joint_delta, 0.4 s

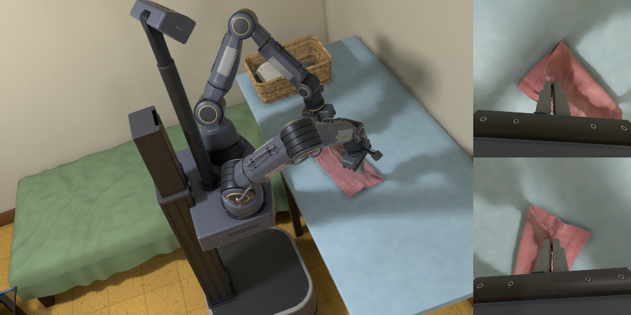R joints 21 36 29 108 -49 42 94, 477 -180 892, 16 12 -98, -80 -56 -19, 3. L joints -16 38 5 110 -35 33 98, 445 52 892, 15 -13 -98, 75 -63 19, 3. Torso joints 515. Base. Camera 13 -1311 2201, 4 73 -68, 94 -26 -22

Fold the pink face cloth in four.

R608495521607448353367501 L408506377630409278623501
